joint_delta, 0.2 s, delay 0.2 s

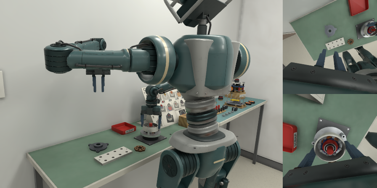R joints 71 13 -103 95 -110 75 -48, 368 12 81, -1 1 -100, -71 -70 0, 91. L joints 89 80 -77 126 97 -100 27, 341 331 324, 0 0 -100, -33 -94 0, 25. Torso joints 500. Base. Camera -599 629 503, 85 -48 -20, -49 -87 2

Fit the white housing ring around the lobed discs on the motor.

R488496492486490488496490
